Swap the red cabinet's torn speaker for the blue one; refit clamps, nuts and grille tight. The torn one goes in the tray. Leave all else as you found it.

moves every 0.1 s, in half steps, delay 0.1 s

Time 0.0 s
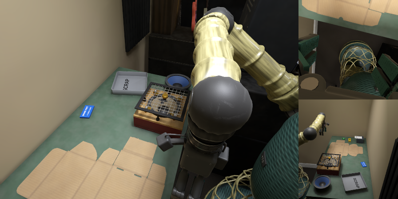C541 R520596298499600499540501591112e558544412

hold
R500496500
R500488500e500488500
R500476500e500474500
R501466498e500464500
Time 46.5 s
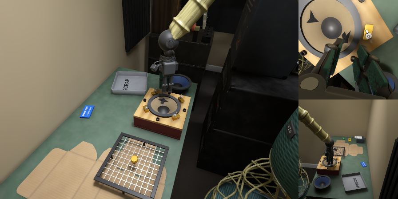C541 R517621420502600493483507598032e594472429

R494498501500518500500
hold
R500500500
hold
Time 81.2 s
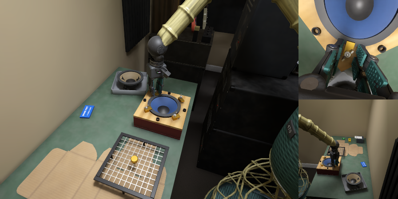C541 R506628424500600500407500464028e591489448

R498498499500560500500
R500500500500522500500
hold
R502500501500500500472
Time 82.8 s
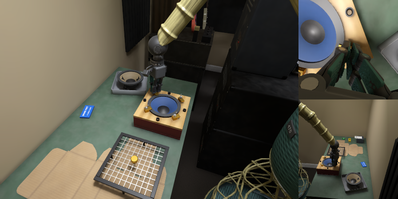C541 R506628425500600499462501592005e581477419

R498496499503606500500
R498496499503604500500
R498496499503606500500
R498496499503606500500
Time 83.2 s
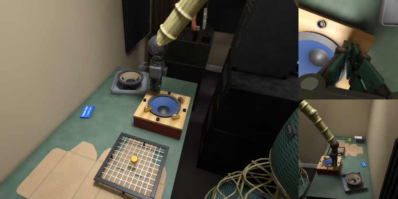C541 R506628424500600499538501592005e575475402

R498496499503604500500
R498496499503604500500
R497496500503600500500
R497496500502594501500e481512437
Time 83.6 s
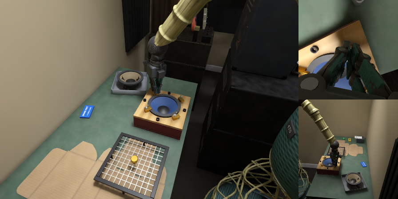C541 R506628424500600499592500538005e570476386

R497494500502592501500e490506461
R497494500503592500500e499500487
R497494500503592500500e504498498
R497494500502592501500e502498497
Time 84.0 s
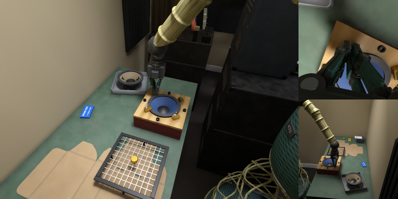C541 R506628424501600500596499471005e567478378

R497494500502588501500e503496500
R497496500502570501500e506494509
R497496500502548501500e508492516
R497496500500526503500
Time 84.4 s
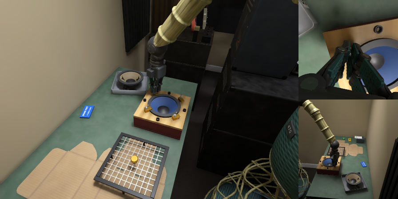C541 R506628424501600500565500424006e567478379

hold
hold
R500500500500500500500
hold
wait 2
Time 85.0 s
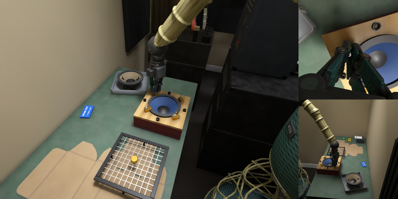C541 R506628424500600500560500420006e568477380

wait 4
R500500500500500500514
hold
hold
hold
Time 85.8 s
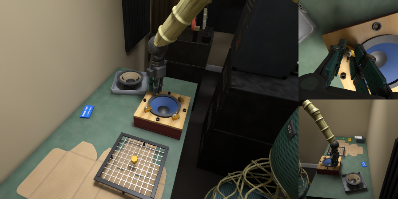C541 R506628425500600500560500420020e568477380

R501498498500500500513
R500486500500502500500
R498470499
R505460486500476500500
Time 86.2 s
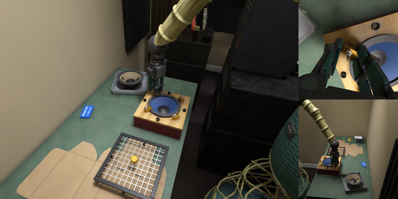C541 R506626425500600500560500420033e568477380

R514460470500442500500
R520472458500418500500
R523490450498404499500
R524500446498398499500
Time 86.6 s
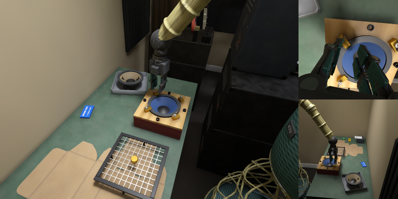C541 R509619418500600501589500455033e576470381

R524502446498398499500e534480553
R525502447498398499500
R525502447498398499500
R524504446498396499500
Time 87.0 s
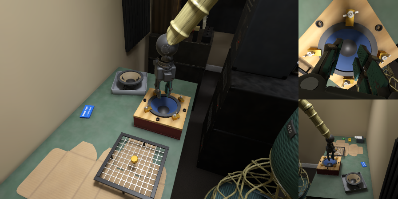C541 R514620406500600500595500530033e583465391

R524502446498396499500
R524502446498398499500e520500551
R525502447498398499500e516504553
R524502448498400499500e513508551
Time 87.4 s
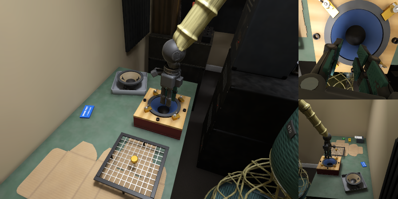C541 R519620394500600501547499588033e588464400

R522502447498402499500
R521502453498414499500
R517502463498430499500
R511502474498448499500
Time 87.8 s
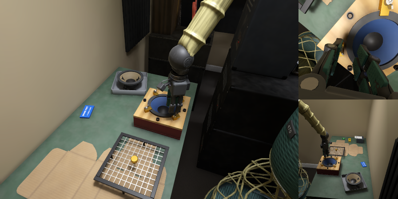C541 R525620383500600501474499597033e590466411

R508502481498466499500
R505500489500482500500
hold
hold
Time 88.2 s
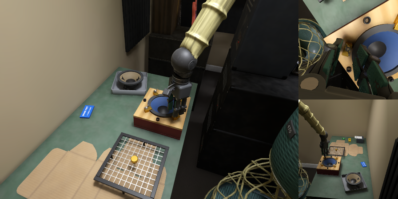C541 R526621381500600501458499591033e590467413

hold
hold
R500500500
hold
R500502500
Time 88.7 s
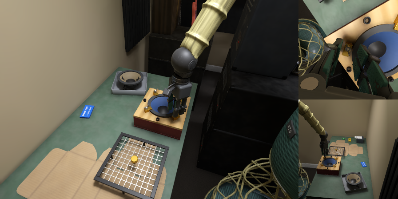C541 R526621381500600501459500591033e590467413

hold
hold
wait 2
Re498490474
Re496482446
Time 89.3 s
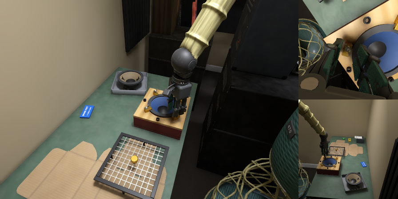C541 R526621381500600501459500591033e590467413

Re497480434
Re497482434
Re497484434
Re498488437
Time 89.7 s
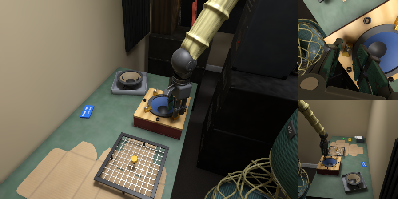C541 R526621381500600500459500591033e589463400

Re497490439
R500498500e498492447
Re499496470
hold
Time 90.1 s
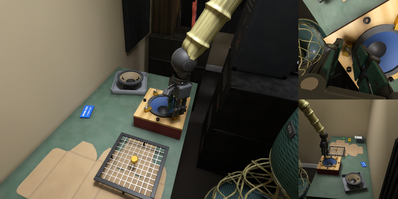C541 R526621381500600501459500591033e588461387

hold
R501518498
R500538497
R498544499
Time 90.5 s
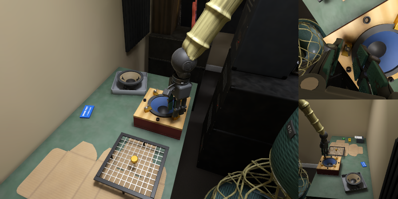C541 R526624381500600500459500591033e585463386

R500536500
R503518500
R503506500500500500467
hold
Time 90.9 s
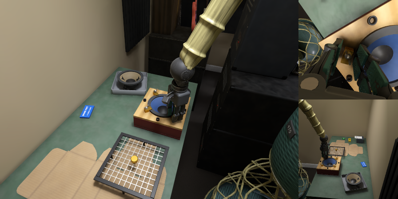C541 R526630381500600500459500591033e582466386

hold
hold
R500498500500496500500
R500498500501484498500
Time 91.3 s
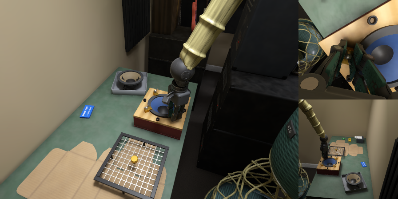C541 R526630381500600500459500591017e581466386

R498498499502468497500
R498498499501444496500
R500498500500422497500
R501498498498414499500
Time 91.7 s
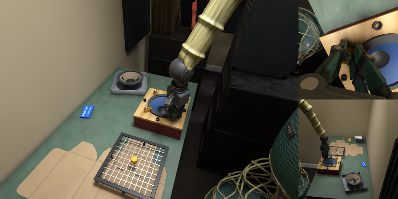C541 R526630381502600502438500578017e581467390

R501498498500414500500
R501498498500412500500
R501498498498412499500
R500498500498414499500
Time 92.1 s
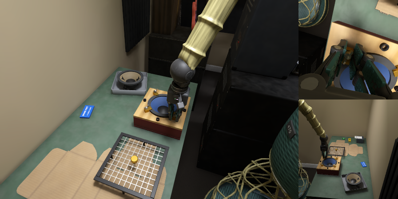C541 R526630381500600503403500524017e582469402

R500498500500418500500
R498498499500436500500
R498498499500458500500
R498498499500480500500
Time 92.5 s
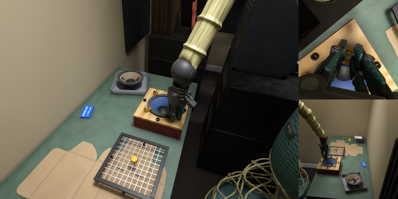C541 R526630381499600503406500467017e583473415

hold
hold
R500498500500502500511
hold
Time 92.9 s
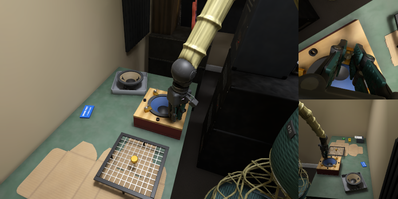C541 R526630381499600503409500458017e584474417

hold
hold
R500500497
R501492498496500499500
